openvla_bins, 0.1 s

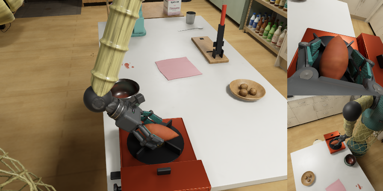R 41 125 813, 77 51 38, -2 61 -79, 85. Camera 707, 0 -79 -62

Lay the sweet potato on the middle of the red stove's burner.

129 121 123 128 128 128 194
